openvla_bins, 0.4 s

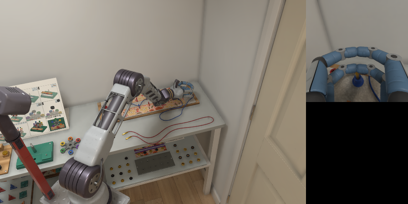R 235 -89 1589, 85 -26 46, 53 54 -66, 0, tips 18 -5 132, 18 5 132, -18 4 130, -18 -6 132. Camera 1082, -5 -75 -66

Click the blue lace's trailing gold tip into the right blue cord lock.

129 122 124 128 128 128 1 128 125 130 128 132 132 128 131 132 128 125 132
